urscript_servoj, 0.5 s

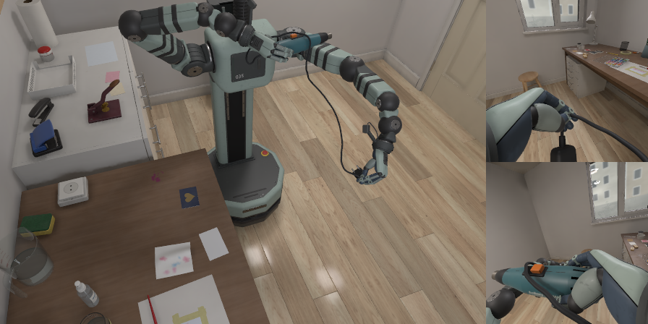R joints 157 43 76 125 33 -5 41, 379 36 467, -1 89 -46, 100 4 6, 38, tips 4 9 103, 19 59 105, 9 58 106, -9 57 102. L joints 93 28 91 37 48 -26 -52, 713 179 160, -4 -69 -72, -100 -1 7, 0, tips 11 -47 99, 17 -36 103, 4 -31 99, -10 -38 103. Torso joints 622. Camera 1254 -400 1025, -64 21 -74, 32 95 0
servoj([2.7410, 0.7487, 1.3283, 2.1807, 0.5709, -0.0873, 0.7080]) # right
rq_move(136) # right
set_thumb([0.004, 0.009, 0.103]) # right
set_index([0.019, 0.059, 0.105]) # right
set_middle([0.009, 0.058, 0.106]) # right
set_ring([-0.009, 0.057, 0.102]) # right
servoj([1.6305, 0.4858, 1.5908, 0.6498, 0.8303, -0.4544, -0.9101]) # left
rq_move(255) # left
set_thumb([0.011, -0.047, 0.099]) # left
set_index([0.017, -0.036, 0.103]) # left
set_middle([0.004, -0.031, 0.099]) # left
set_ring([-0.010, -0.038, 0.103]) # left
set_torso([0.622])

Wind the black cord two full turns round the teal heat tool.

servoj([2.6867, 0.6544, 1.3933, 1.8940, 0.6057, -0.0808, 0.6241]) # right
rq_move(184) # right
set_thumb([0.023, 0.073, 0.062]) # right
set_index([0.017, 0.024, 0.087]) # right
set_middle([0.004, 0.035, 0.095]) # right
set_ring([-0.010, 0.050, 0.100]) # right
servoj([1.6071, 0.6550, 1.6544, 0.9343, 0.8268, -0.3331, -0.9436]) # left
set_thumb([0.023, -0.083, 0.060]) # left
set_index([0.014, -0.008, 0.080]) # left
set_middle([0.005, -0.025, 0.095]) # left
set_ring([-0.010, -0.038, 0.102]) # left
